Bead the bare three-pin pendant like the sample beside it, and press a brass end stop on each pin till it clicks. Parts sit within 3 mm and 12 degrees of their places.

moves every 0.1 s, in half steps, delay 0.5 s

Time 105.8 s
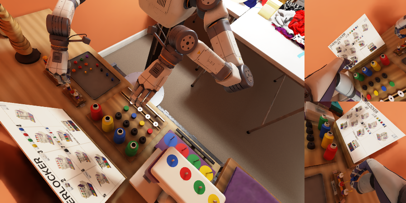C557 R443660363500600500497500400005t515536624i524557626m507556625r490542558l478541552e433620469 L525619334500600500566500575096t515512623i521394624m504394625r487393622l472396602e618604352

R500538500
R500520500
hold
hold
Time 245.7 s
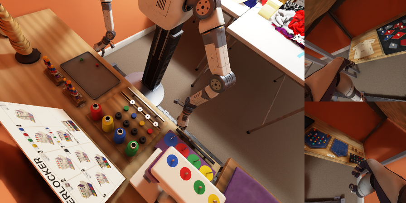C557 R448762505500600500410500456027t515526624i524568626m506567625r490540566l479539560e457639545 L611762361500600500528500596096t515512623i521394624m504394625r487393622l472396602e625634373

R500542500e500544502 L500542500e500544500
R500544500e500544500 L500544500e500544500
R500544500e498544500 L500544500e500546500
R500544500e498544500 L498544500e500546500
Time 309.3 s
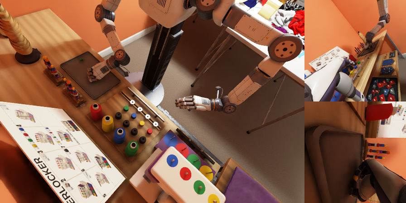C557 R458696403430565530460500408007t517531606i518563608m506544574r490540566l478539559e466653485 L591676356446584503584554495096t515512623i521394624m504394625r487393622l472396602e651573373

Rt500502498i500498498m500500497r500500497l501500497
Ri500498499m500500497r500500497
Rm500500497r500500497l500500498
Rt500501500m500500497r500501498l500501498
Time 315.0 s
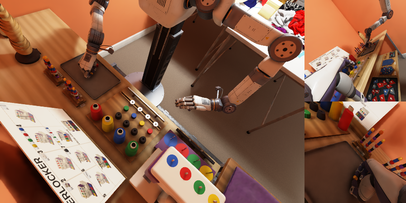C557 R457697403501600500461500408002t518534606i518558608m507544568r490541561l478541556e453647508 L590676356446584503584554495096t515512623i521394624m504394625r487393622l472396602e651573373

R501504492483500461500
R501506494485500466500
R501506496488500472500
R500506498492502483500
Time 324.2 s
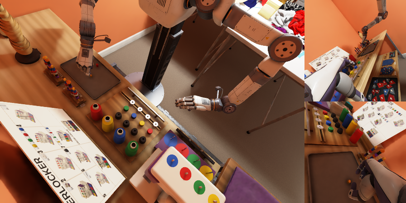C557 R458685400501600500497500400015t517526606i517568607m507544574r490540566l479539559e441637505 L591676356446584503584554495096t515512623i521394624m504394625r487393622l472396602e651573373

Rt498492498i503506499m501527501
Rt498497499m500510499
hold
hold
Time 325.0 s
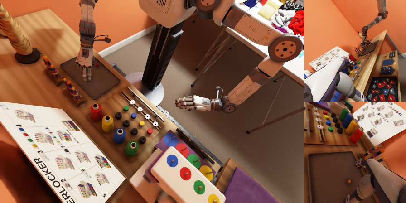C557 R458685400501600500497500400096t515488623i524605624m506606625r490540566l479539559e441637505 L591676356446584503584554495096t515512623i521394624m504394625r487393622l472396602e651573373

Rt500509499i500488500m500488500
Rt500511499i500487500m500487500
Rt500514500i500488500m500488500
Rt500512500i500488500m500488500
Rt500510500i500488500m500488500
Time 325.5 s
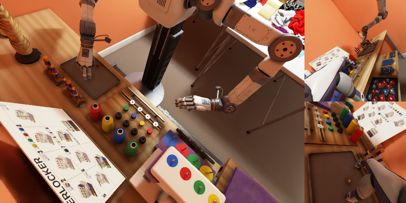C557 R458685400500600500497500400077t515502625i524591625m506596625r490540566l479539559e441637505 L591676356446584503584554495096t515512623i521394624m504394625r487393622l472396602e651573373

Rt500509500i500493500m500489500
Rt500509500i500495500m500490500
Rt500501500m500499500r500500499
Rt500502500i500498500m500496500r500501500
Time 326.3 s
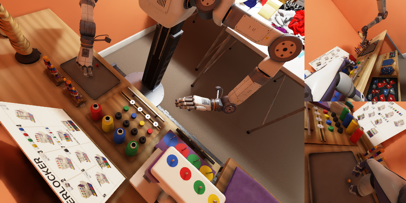C557 R458685400500600500497500400025t515527624i524566625m506567625r490540566l479539559e441637505 L591676356446584503584554495096t515512623i521394624m504394625r487393622l472396602e651573373

R500536502t500501500i501500500m500500501r500500501l500500501
R500528500t500503500i500499500m500499500r500500498l500500499
R500518500t499500500i500501500m500501500r500500501l500500501
R500510500t500499500i500502500m501500500r500500501
Rt500498501m500500501
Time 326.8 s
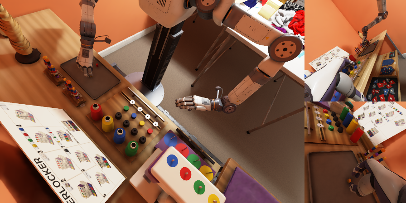C557 R458687400500600500497500400020t515529624i523563625m506565625r490540565l479539559e441638505 L591676356446584503584554495096t515512623i521394624m504394625r487393622l472396602e651573373

R500502500i500501501
hold
hold
Rt500506500i500494500m500494500
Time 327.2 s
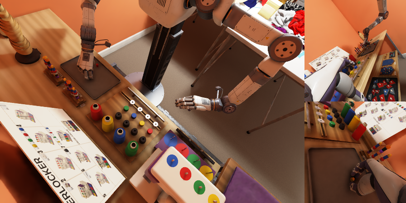C557 R458692400500600500497500400017t515531624i524563625m506564625r490540565l478539559e443639505 L591676356446584503584554495096t515512623i521394624m504394625r487393622l472396602e651573373

hold
Rt500506500i500493500m500494500
Rt500506500i500494500m500494500
Rt500506500i500493500m500494500
Rt500501499i499498499m500496499
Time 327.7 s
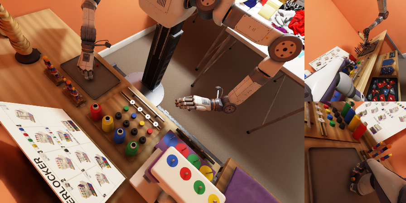C557 R458693400500600500497500400020t515529625i524565626m506564626r490540566l478539560e443639505 L591676356446584503584554495096t515512623i521394624m504394625r487393622l472396602e651573373

Rt500506497i499497498m500498498
Rt501510496i499496498m500497497r500500497l501500497
Rm500498498
Rt501509498m500497499r500500497
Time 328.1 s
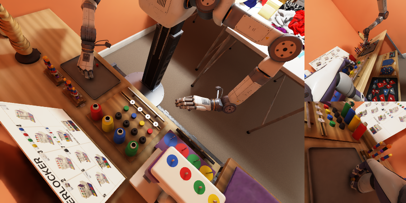C557 R458693400500600500497500400006t515535625i524557626m506556626r490540566l478539560e443639505 L591676356446584503584554495096t515512623i521394624m504394625r487393622l472396602e651573373

R500498500r500500497l500500498
R500488500
R500474500t501508498m500496498r500500497l500501498
R500448498
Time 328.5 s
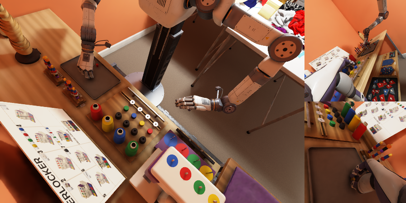C557 R458693400500600500497500400005t515536624i524556626m506555625r490540565l479539559e443639505 L591676356446584503584554495096t515512623i521394624m504394625r487393622l472396602e651573373

R499426492i498495498r500501498l501501498
R493414475
R490414456
R487416436r499501499l500501499
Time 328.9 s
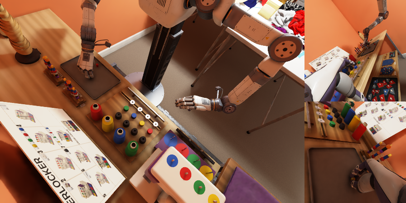C557 R458692400500600500497500400004t515537625i525556626m506556626r490540561l479539555e443639505 L590676356446584503584554495096t515512623i521394624m504394625r487393622l472396602e651573373

R484422425
R483426421
R483430421
R477434418
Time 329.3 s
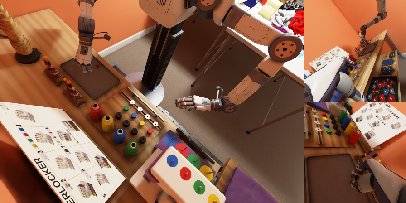C557 R457677397500600500497500400004t515537625i524556626m506556625r490541559l479541553e440636503 L591675356446584503584554495096t515512623i521394624m504394625r487393622l472396602e651573373

R469444419
R458468426
R454490437e499470447
R465510459
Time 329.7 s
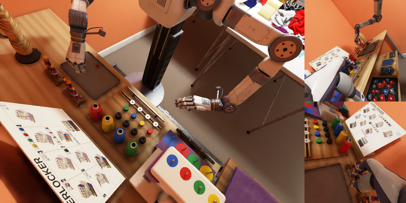C557 R454664385500600500497500400004t515537625i524556626m506556625r490542558l479542553e437632488 L591676356446584503584554495096t515512623i521394624m504394625r487393622l472396602e651573373

R479516479
R493514493
hold
hold
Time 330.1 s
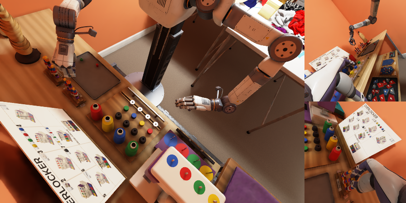C557 R447653368500600501497501400004t515537625i524556626m506556625r490542558l479542553e437626472 L591676356446584503584554495096t515512623i521394624m504394625r487393622l472396602e651573373

hold
hold
R500504502
R500506502
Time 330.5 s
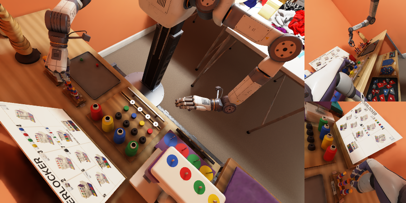C557 R443655363500600500497500400004t515537625i524556626m506556625r490542558l479542553e437624468 L590676356446584503584554495096t515512623i521394624m504394625r487393622l472396602e651573373

R500508500
R498508500
R500508500
R500506500
R500506500
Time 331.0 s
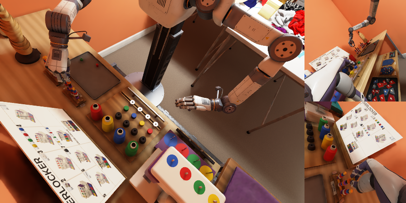C557 R443656364500600500497500400004t515537625i524556626m506556625r490542558l479542553e437624468 L591676356446584503584554495096t515512623i521394624m504394625r487393622l472396602e651573373

hold
R500504500
R500500500
hold
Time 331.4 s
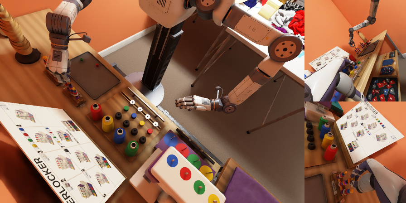C557 R443657364500600500497500400004t515537625i524556626m506556625r490542558l479542553e437624468 L591676356446584503584554495096t515512623i521394624m504394625r487393622l472396602e651573373

hold
hold
hold
hold
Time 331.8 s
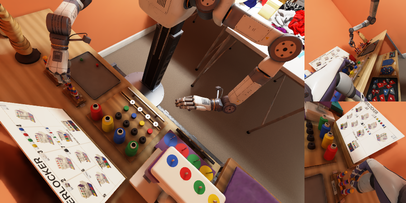C557 R443658364500600500497500400004t515536625i524556626m506556625r490542558l479542553e437625468 L591676356446584503584554495096t515512623i521394624m504394625r487393622l472396602e651573373

Rt500505498i500497499m500498499
Rt500501500i500499500m500499500
Rt500498500i500502500m500502500
Rt500496500i500504500m500504500
Rt500493500i500508500m500508500r500500501l500499501
Rt500495500m500507500r500499504l500498503
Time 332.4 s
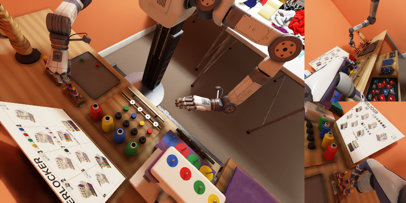C557 R443658364500600500497500400004t515536625i524556626m506556625r490542558l479542553e437625468 L591676356446584503584554495096t515512623i521394624m504394625r487393622l472396602e651573373

Ri499504500m500504500r500499504l500499502
Ri499500500r500500504l500500502
R500498500r500501503l500500502
R500490500r500500502
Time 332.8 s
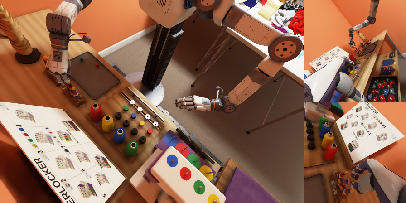C557 R443658364500600500497500400011t515533625i524559626m506559625r490542558l478542553e437625468 L591676356446584503584554495096t515512623i521394624m504394625r487393622l472396602e651573373

R500482500t500501500r500500502l500500502
R500476500
R500478502r500500502l501500501
R500486502r500499501l501500501
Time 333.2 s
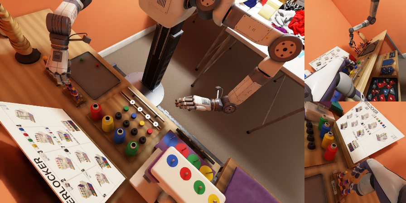C557 R443658364500600500497500400020t515529625i523564626m506564625r490541563l478540556e437625468 L591676356446584503584554495096t515512623i521394624m504394625r487393622l472396602e651573373

hold
Rl500499501
hold
Rt500505500i500495500m500496500
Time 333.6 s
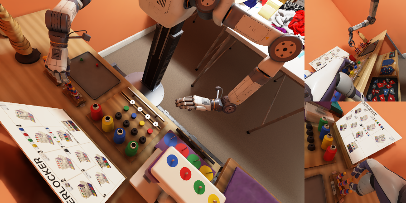C557 R443655364500600500497500400019t515530625i523564626m506564625r490541565l478540558e437624468 L591676356446584503584554495096t515512623i521394624m504394625r487393622l472396602e651573373

Rt500506500i500494500m500495500
Rt500506500i500493500m500495500
Rt500506500i500493500m500495500
Rt500506500i500493500m500495500
Rt500506499i500494499m500494499
Rm500494500
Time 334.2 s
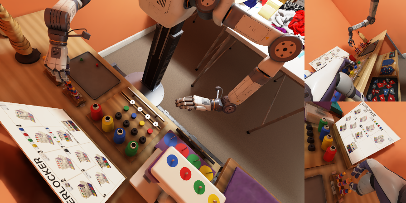C557 R443653364500600500497500400017t515531625i523563626m506563625r490540566l478539559e436623468 L591676356446584503584554495096t515512623i521394624m504394625r487393622l472396602e651573373

Rt500505498i500497498m500499499l501500500
Rt500507498i499496499m500499499r500501498l501500498
Rt500505499i499497499m500500499r500500497
Rr500500497l500500497
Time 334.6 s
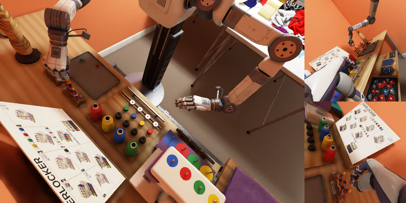C557 R443653364500600500497500400001t515539625i524554626m506556626r490540566l478539559e436623468 L591676356446584503584554495096t515512623i521394624m504394625r487393622l472396602e651573373

Rr500500497l500501498
R500502500r500501498l500501498
R498506500
R498510500r500501499
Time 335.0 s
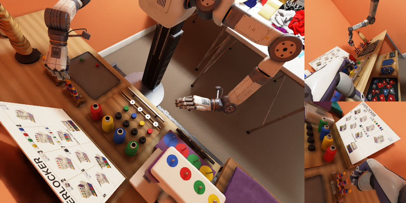C557 R443653364500600500497500400000t515543624i524551626m507553625r490540565l479539559e436623468 L591676356446584503584554495096t515512623i521394624m504394625r487393622l472396602e651573373

R498512500
R500512500t501505498i501500500
R500512502
R500512502t502506498i500499499
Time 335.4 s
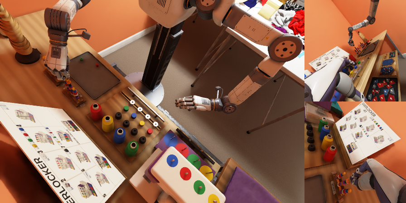C557 R443653364500600500497500400000t514542625i523548625m507553625r490540562l479540556e436623468 L591676356446584503584554495096t515512623i521394624m504394625r487393622l472396602e651573373

R498514502t502508498i499497499m499498500
R498516502m500498500
hold
Rm500499499
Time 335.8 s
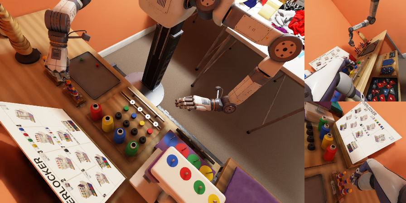C557 R443655364500600500497500400000t514542625i523548625m507553625r490541561l478540555e437624468 L591676356446584503584554495096t515512623i521394624m504394625r487393622l472396602e651573373

hold
hold
Rt501507498
hold
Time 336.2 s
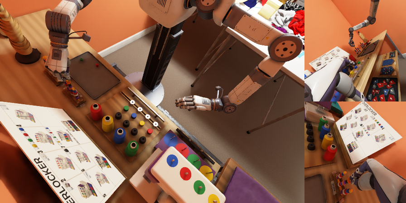C557 R443656364500600499497499400000t514543624i524548625m506552624r490541561l478540555e437624468 L591675356446584503584555495096t515512623i521394624m504394625r487393622l472396602e651573373

R500518502
R499520504
R499522504
R497524504
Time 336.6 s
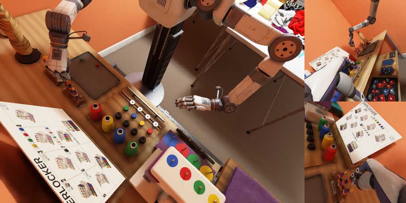C557 R443656364500600499497499400000t514544624i524548625m506552624r490541561l478540555e437624469 L591676356446584503584555495096t515512623i521394624m504394625r487393622l472396602e651573373

R498524502
hold
hold
R498526502
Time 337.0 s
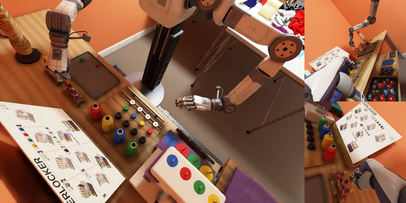C557 R443656364500600499497499400000t514544624i524548625m506552624r490541561l478540555e437625469 L591675356446584503584555495096t515512623i521394624m504394625r487393622l472396602e651573373

R497528504
hold
hold
hold
hold
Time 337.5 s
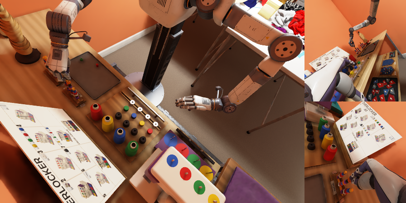C557 R443656364499600499497499400000t514544624i524549625m506552623r490541561l478540555e437625469 L591675357446584503584555495096t515512623i521394624m504394625r487393622l472396602e651573373

R498524502
R498514500
R498502498
R501492496
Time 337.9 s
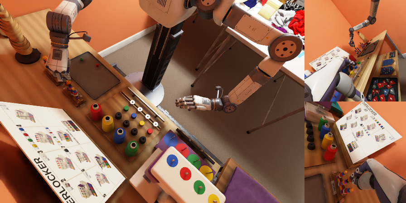C557 R443657364499600499497499400000t514544624i524549625m506552623r490541561l478540555e437625469 L591675357445584503584555495096t515512623i521394624m504394625r487393622l472396602e651573373

R501484496
hold
Rt501505498i499500499
R502498500t502506498i499499499m500497499
Rt502507497i499498499
Rt503509497i499498499m500496499r500500499l500500499
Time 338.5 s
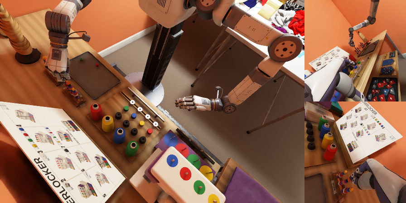C557 R442656364500600500497500400000t514545624i524548625m506553624r490541561l478540555e437624468 L590676356446584503584554495096t515512623i521394624m504394625r487393622l472396602e651573373

Rt503510497i499498499r500500498
Rt503511496i499497499m500496498r500501498l500500499
Rt503510497i499498499r500501498l500501498
Rt502503499i500501500m500499500r500501498
